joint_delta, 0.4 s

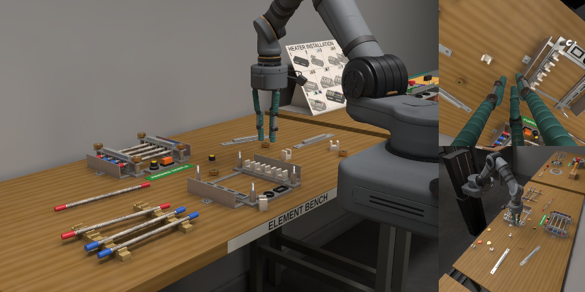R joints 21 -3 35 97 -15 57 -106, 575 -177 90, -1 0 -100, -95 30 1, 26. Torso joints 742. Base. Camera -299 936 487, 66 -69 -29, -72 -69 -1

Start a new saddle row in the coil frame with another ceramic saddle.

R606452558397484553027500 B500500500
